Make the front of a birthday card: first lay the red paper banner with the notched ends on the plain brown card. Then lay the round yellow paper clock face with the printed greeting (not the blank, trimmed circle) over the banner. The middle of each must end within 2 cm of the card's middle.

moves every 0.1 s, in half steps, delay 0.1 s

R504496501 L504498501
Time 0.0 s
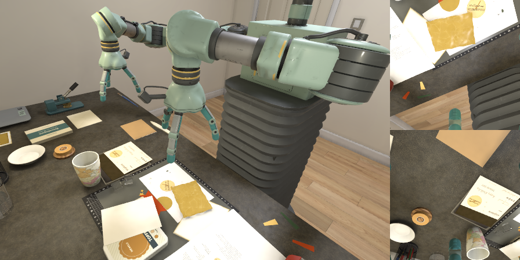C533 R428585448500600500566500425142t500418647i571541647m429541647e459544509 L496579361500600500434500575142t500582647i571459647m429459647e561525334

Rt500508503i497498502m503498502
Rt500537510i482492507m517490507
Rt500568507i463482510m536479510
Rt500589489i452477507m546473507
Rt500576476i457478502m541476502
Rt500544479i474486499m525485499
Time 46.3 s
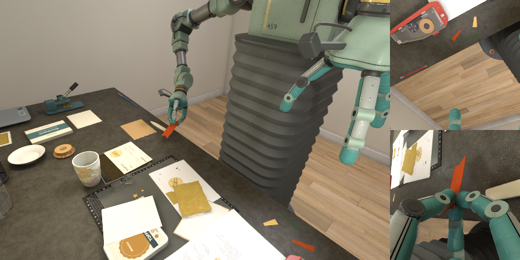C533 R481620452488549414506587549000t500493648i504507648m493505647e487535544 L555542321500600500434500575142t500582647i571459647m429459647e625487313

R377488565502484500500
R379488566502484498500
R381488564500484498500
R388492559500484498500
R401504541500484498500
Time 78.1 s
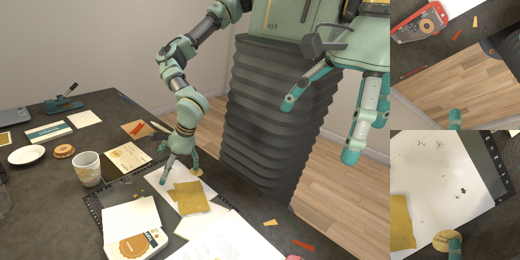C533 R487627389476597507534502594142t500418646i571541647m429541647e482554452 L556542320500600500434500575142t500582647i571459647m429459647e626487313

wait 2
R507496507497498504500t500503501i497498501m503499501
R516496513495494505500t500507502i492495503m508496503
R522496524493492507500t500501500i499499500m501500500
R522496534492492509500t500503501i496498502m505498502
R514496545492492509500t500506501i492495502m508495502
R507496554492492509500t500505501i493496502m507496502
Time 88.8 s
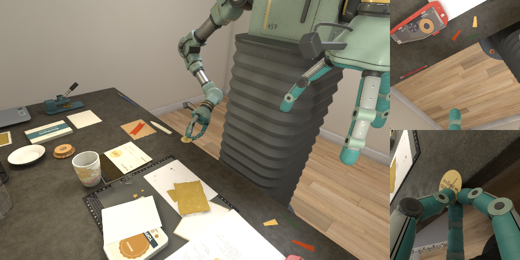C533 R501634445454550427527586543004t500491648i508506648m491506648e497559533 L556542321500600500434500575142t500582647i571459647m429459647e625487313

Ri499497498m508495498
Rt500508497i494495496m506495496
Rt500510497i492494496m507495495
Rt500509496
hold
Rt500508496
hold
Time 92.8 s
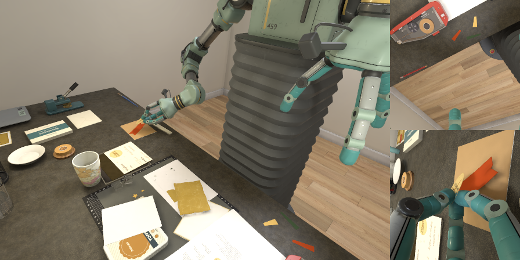C533 R452620456413550500550587500000t500491648i505505648m494505648e501569523 L555542321500600500434500575142t500582647i571459647m429459647e625487313

R487510502500526500500
hold
hold
R502498502m514490491
hold
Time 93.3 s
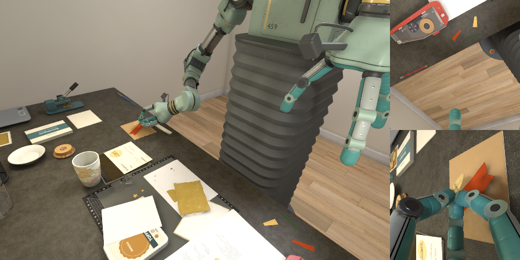C533 R448623456415550516549587491000t500492648i505505648m494505648e505575515 L556542320500600500434500575142t500582647i571459647m429459647e625487313

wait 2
R500508502
R497518504
R495524503
R495524503
R496520501
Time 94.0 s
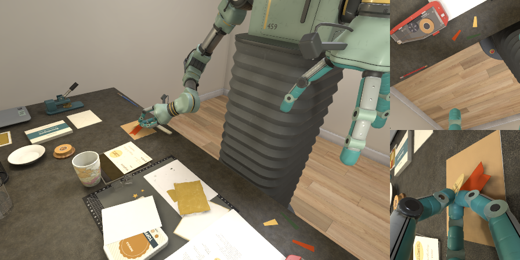C533 R448625456415550516549587491000t500491648i505505648m494505648e505575514 L556542320500600500434500575142t500582647i571459647m429459647e625487313

R498516502
hold
hold
hold
hold
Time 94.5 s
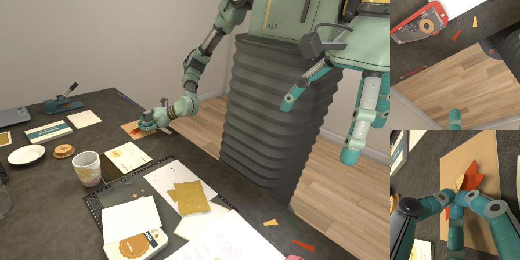C533 R448629456415550516549587491000t500491648i505505648m494505648e505576513 L556542321500600500434500575142t500582647i571459647m429459647e625487313

Rt500511494i489491492m512492492
Rt500505496i496496495m505496495
Rt500497498i504500498m497500498
Rt500495499i507502499m494502499
Rt500495499i507502500m493502499
Rt500497500m495502500
Rm498501500
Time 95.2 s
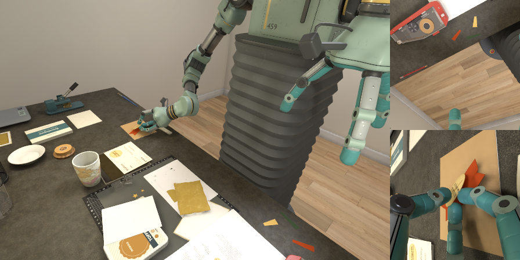C533 R447629456415550516549587491011t500486646i511507646m489506646e505576513 L556542320500600500434500575142t500582647i571459647m429459647e625487313

Ri500500501
hold
R506498501i499500500
R512496500
R525494496
R536492494
R544482494t500491500i508505500m493504501
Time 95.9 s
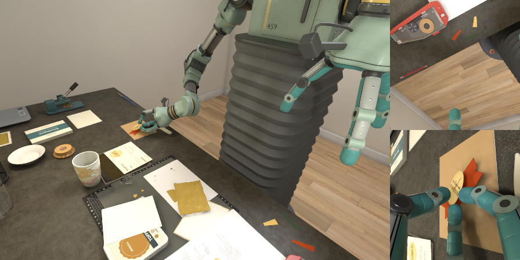C533 R449628456415550516549587491012t500485646i512507647m487507646e506576513 L555542320500600500434500575142t500582647i571459647m429459647e625487313

R546466494t500483500i516509500m485509501
R546444494t500477500i521512500m479512500
R543426496t500475500i524513500m477514500
R541412495t500475500i524513500m477514500
R537404496e522510500
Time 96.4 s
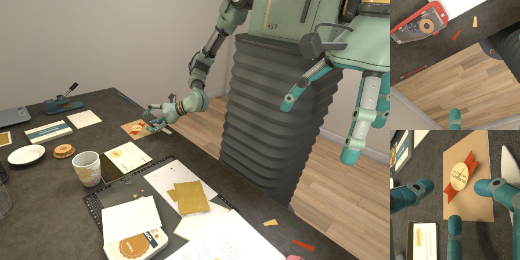C533 R458621454415550515549586491059t500461647i532519647m468519647e511579515 L556542320500600500434500575142t500582647i571459647m429459647e625487313

R533406496502500502500
R529412497
R525424498i501501500
R520434500
R514450500
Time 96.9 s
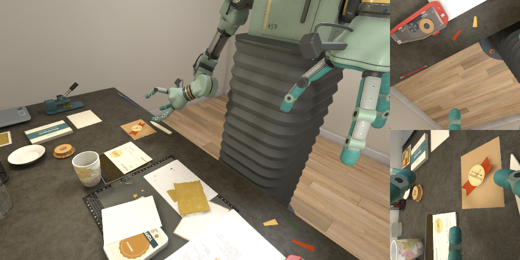C533 R464603453415550516549587491095t500444647i548527647m452528647e517581514 L556542320500600500434500575142t500582647i571459647m429459647e625487313

R510470500
hold
hold
hold
hold
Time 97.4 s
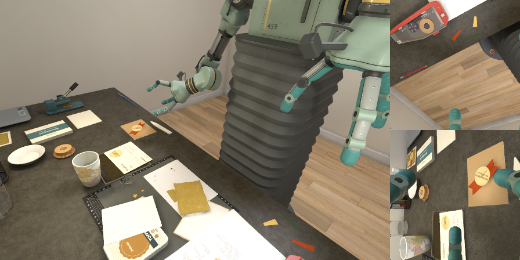C533 R466597453415550516549587491095t500444647i548528647m452528647e519582513 L556542320500600500434500575142t500582647i571459647m429459647e625487313

hold
hold
hold
hold
hold
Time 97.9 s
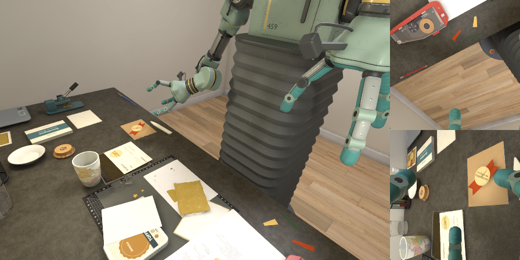C533 R466597453415549516549587491095t500444647i548528647m452528647e519582512 L556542320500600500434500575142t500582647i571459647m429459647e625487313

hold
hold
hold
hold
hold
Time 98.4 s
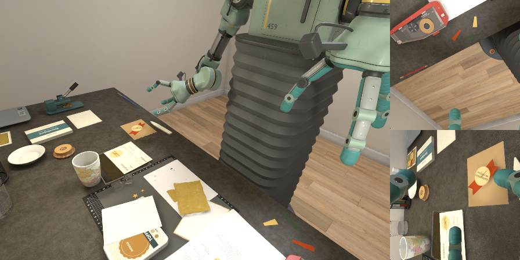C533 R466597453415549516549587491095t500444647i548528647m452528647e519582512 L556542320500600500434500575142t500582647i571459647m429459647e625487313

done
